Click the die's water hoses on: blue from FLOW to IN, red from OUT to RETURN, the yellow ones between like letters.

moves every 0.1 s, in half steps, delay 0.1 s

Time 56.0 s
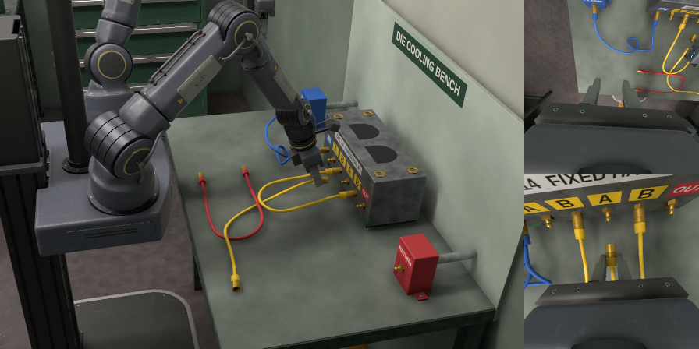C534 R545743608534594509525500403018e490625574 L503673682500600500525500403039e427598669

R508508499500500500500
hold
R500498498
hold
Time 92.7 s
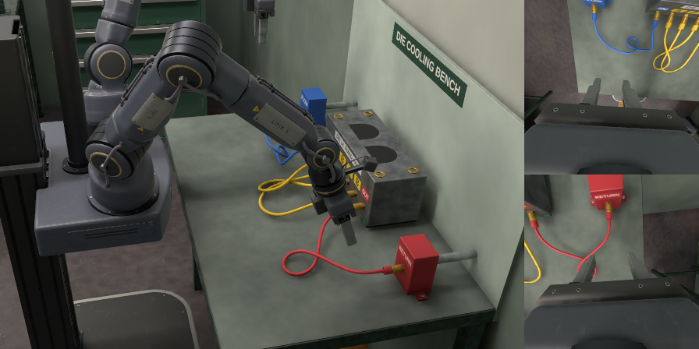C534 R551712518534594508524500403060e473606499 L503673682500600500525500403039e427598669

hold
hold
hold
hold
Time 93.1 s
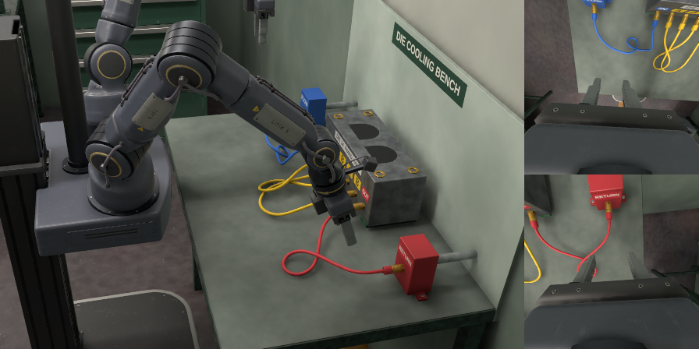C534 R550712518534594508524500403060e473606499 L503673682500600500525500403039e427598669

done
